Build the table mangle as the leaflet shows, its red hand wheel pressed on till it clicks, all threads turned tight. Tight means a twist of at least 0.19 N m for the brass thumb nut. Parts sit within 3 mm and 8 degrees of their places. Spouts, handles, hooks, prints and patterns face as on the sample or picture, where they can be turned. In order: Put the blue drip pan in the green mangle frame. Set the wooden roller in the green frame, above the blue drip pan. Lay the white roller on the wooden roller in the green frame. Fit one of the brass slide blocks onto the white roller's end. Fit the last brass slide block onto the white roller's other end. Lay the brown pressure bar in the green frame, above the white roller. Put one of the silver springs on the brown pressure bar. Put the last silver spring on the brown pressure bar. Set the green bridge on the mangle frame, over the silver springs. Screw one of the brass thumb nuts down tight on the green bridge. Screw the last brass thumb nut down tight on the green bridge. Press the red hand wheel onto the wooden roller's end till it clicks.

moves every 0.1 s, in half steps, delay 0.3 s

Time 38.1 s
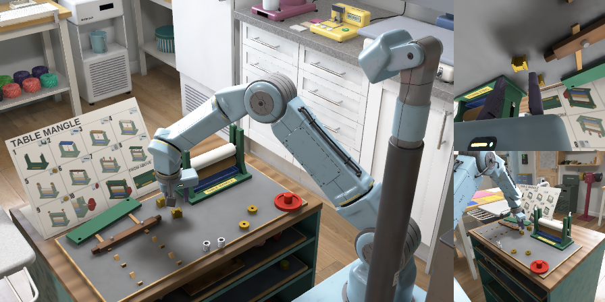C531 R461731568495599513406500466039e526636536

R502534500500498500500
R504538499
R506530501
R504516501
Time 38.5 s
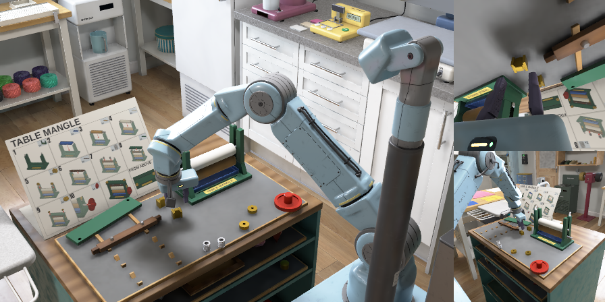C531 R461732568495599513406500466039e525637536

R500506502
hold
R500500500500500502461
hold
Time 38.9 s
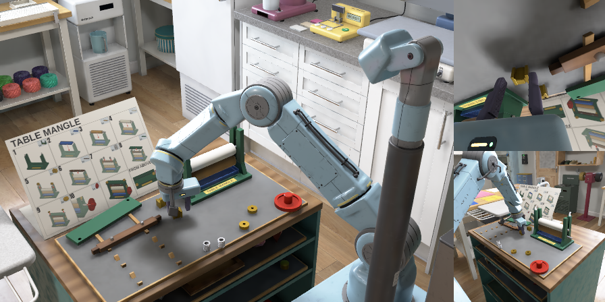C531 R462739568495599513406500465039e524639537

hold
hold
hold
hold
